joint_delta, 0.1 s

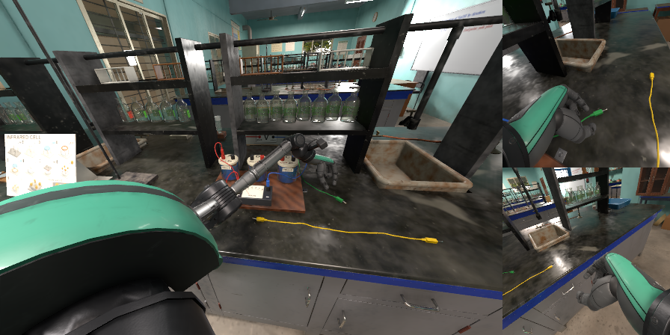R joints 106 108 -95 129 99 -41 49, 429 -306 225, 20 68 -71, 96 -28 1, 16, tips 15 25 124, 15 69 126, 7 44 74, -10 40 66, -21 39 59. L joints 51 35 -21 65 70 -70 -1, 637 268 75, -9 -46 -88, -98 18 0, 16, tips 15 -25 124, 15 -69 126, 6 -44 74, -10 -40 66, -22 -39 60. Torso joints 288. Base. Head 49 29. Camera 96 69 485, 53 66 -53, 75 -66 -6

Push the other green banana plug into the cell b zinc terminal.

R500500500500500500499499t500500500i500500500m500500500r500500501l501500499 L490478493473491532481500t500501500i501501500m500500500r500500500l500500499 B500500500
